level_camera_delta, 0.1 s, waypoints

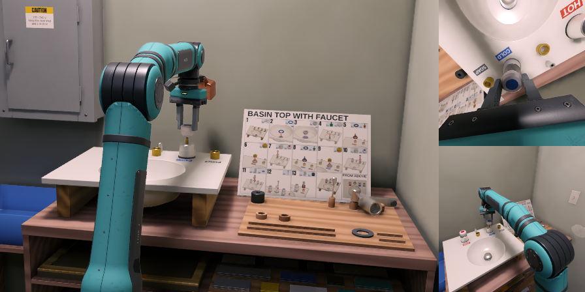R -93 286 1612, -1 100 0, -90 -1 44, 42. Base. Camera 1328, 1 21 98, 100 -3 0

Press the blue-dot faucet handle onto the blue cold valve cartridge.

R500510500500501500491 B500499500
